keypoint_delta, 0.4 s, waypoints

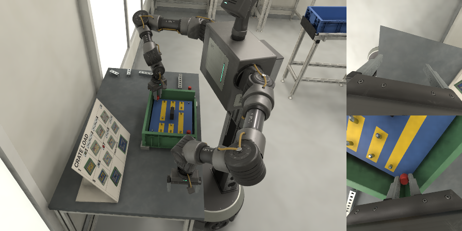R -51 992 1217, 0 100 0, -74 0 -67, 23. L 89 984 583, 0 100 0, -100 0 2, 110. Base. Camera 1096, 3 68 73, 100 -5 0

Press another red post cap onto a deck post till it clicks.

R501503501481501484515500514 L500500500 B500500500
